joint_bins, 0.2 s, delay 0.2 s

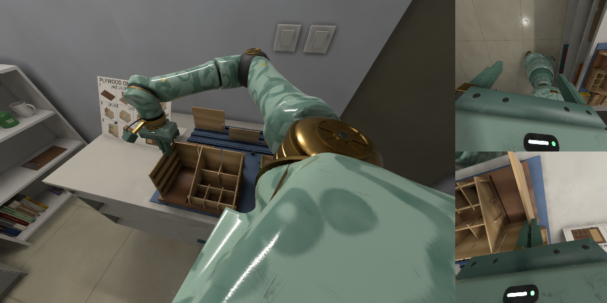R joints 105 57 -103 106 -118 99 -88, 471 -296 159, 0 1 -100, 96 26 0, 3. L joints 142 48 -110 112 160 -113 97, 402 218 361, 0 0 -100, 0 -100 0, 110. Torso joints 326. Base. Head -62 46. Camera 109 -71 543, 33 -61 -72, -88 -48 0

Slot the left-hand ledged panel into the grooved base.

128 129 128 129 127 128 129 42 129 128 128 129 128 128 129 255 128 128 128 128 128 128
